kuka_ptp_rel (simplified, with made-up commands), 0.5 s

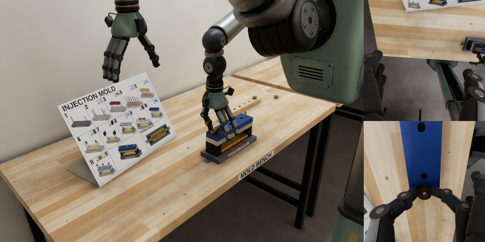R joints 91 0 -110 99 -71 -2 6, 406 56 128, 0 -1 -100, -100 -4 0, 18, tips 0 -19 144, 23 80 144, 0 17 146, -23 79 145. L joints -16 136 23 119 -65 37 -126, 439 350 413, 0 0 -100, 0 -100 0, 126, tips 0 76 145, 23 -74 147, 0 -74 147, -23 -74 147. Torso joints 878. Base. Camera -247 810 655, 66 -60 -45, -69 -73 -4

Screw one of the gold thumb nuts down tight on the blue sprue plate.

R: PTP_REL {A1 -1.22, A2 0.56, A3 1.82, A4 -0.14, A5 -1.88, A6 -0.59, A7 43.44}
R: GRIP(3.2)
L: PTP_REL {A1 0.12, A2 0.20, A3 0.08, A4 -0.25, A5 -0.14, A6 0.37, A7 -0.16}
SET_torso({t1 -2.5})
